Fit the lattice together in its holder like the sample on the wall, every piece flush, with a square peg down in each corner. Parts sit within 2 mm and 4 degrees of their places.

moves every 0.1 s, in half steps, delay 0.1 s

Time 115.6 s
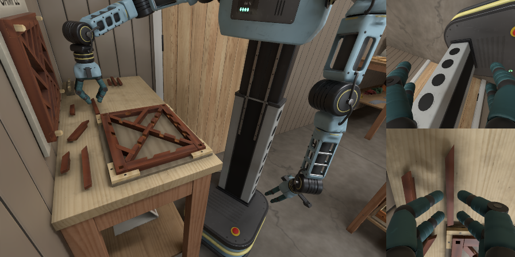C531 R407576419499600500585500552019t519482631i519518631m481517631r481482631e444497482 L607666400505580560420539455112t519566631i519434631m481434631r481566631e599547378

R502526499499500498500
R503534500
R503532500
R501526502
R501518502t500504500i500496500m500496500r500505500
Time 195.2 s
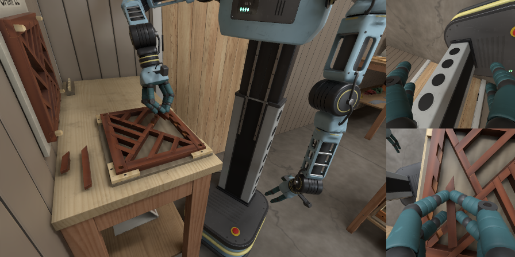C531 R477571392528593477428505431000t519492631i519505630m481515631r481488631e441494475 L607666400505580560420539455112t519566631i519434631m481434631r481566631e599547378

R527524509500446497500
Rt500502499i500496498
R507506502
hold
hold
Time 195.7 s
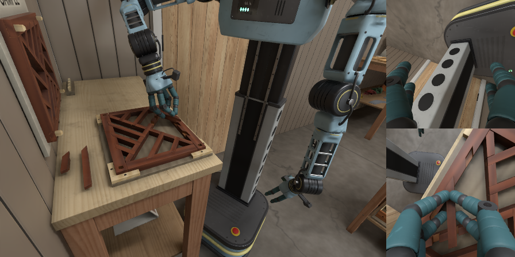C531 R481574394535593487452506413000t519492630i519505630m481515631r481488631e441496469 L607666400505580560420539455112t519566631i519434631m481434631r481566631e599547378

R501500502500500500500
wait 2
Ri500497499
R502498499499498498500
R502498499498496497500
R500498497498494494500
R502502499
R502506499
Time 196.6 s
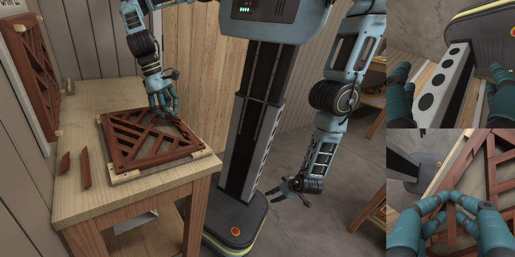C531 R481574394538592487454507411000t519492630i519505631m481515631r481488631e441497469 L607666400505580560420539455112t519566631i519434631m481434631r481566631e599547378

R503510500
R501512502e498498494
R501514502 Le500500500
R501514502i500496498
R501514502
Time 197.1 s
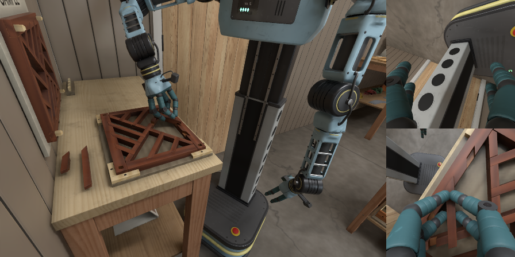C531 R481577393538592488455507411000t519492630i519505631m481515631r481488631e441497468 L607666400505580560420539455112t519566631i519434631m481434631r481566631e599547378

R502514503
R502514503
R501512502
R503510500m500494498
R503506500
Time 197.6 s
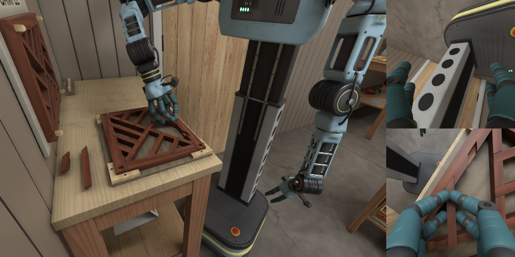C531 R481580394538592488455507411000t519492630i519505630m481515631r481488631e441498467 L607666400505580560420539455112t519566631i519434631m481434631r481566631e599547378

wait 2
Ri500497499
Rt500499500i500500499m500496499r500503499
Rt500495500i500506500m500499499r500499499
Rt500491501i500512501m500502500r500495500
Rt500491501i500512501m500503500r500495500
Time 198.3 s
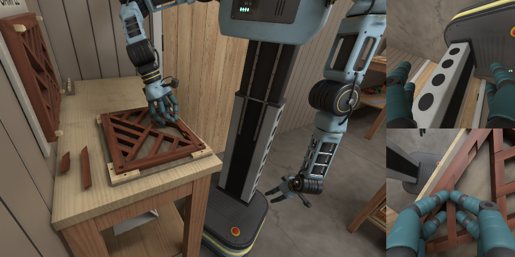C531 R481580393538592488455507411002t519490630i519507630m481515631r481487631e441498467 L607666400505580560420539455112t519566631i519434631m481434631r481566631e599547378

Rt500495501i500508501
Rt500498500
hold
Rr500497501
R501486502
R500470500
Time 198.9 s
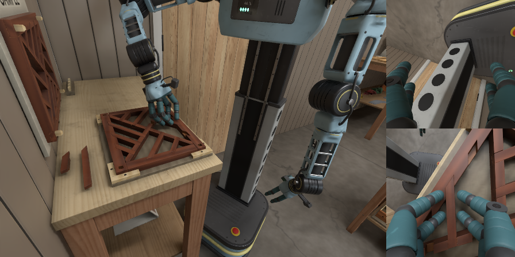C531 R481580393538592488455507411018t519483631i519517631m481518631r481484631e441498467 L607666400505580560420539455112t519566631i519434631m481434631r481566631e599547378

R491456495502506503500
R477452487509516508500
R451454469516532518500r500500499
R426456453522550526500
R405462439524564532500
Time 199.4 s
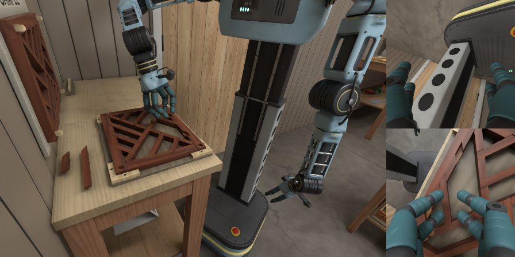C531 R476572391532594489445509417018t519483631i519517631m481518631r481482631e440495467 L607666400505580560420539455112t519566631i519434631m481434631r481566631e599547378

R396468434525570536500
R392480432522574539500
R396492434518572539500
R412506444510562535500
R434518460506548528500
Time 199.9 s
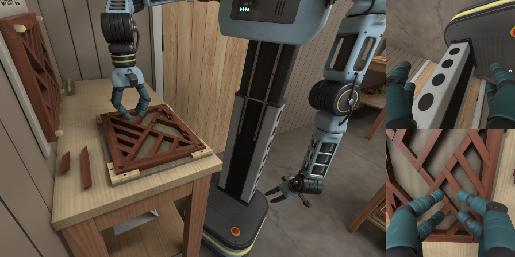C531 R454568377504600496411502455018t519483631i519517631m481518631r481482631e440493454 L607666400505580560420539455112t519566631i519434631m481434631r481566631e599547378

R460518475502530519500
hold
hold
hold
hold
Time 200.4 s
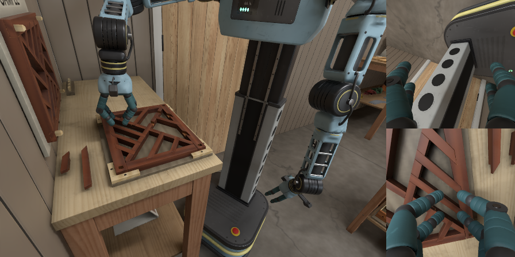C531 R447570373493600498405493471018t519483631i519517631m481518631r481482631e441495447 L607666400505580560420539455112t519566631i519434631m481434631r481566631e599547378

B500500503
B502499515
B504498533
B506497549
B506497556
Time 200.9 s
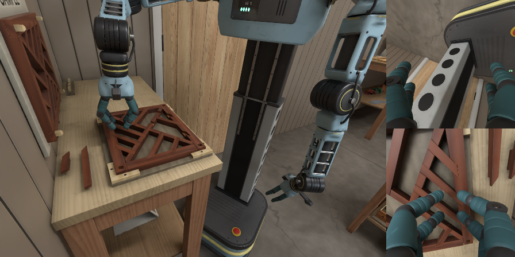C531 R451570363493600497407493463018t519483631i519517631m481518631r481482631e440495436 L609666403500580560424539448112t519566631i519434631m481434631r481566631e603547381

B506497554
B505498543
B503499524
R500498504
hold
